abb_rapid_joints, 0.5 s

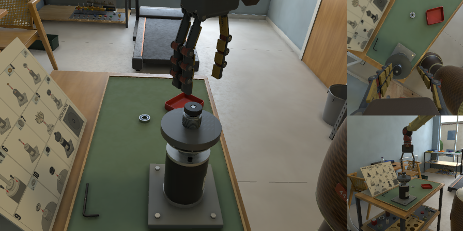R joints 13 11 17 95 0 57 55, 576 -126 308, 0 -1 -100, -93 -37 0, 78. Torso joints 249. Base. Camera 790 340 568, -27 -77 -57, -95 29 6
MoveAbsJ [12.9,11.4,16.5,94.9,-0.4,57.0,55.4], vmax, fine, tool0;
g_MoveTo 78.1;
Set_torso [248.8];
Set_base [0.0,0.0,0.0];

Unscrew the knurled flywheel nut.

MoveAbsJ [9.4,13.1,16.7,93.3,-0.4,56.4,79.9], vmax, fine, tool0;
g_MoveTo 46.2;
Set_base [0.2,-0.1,0.0];
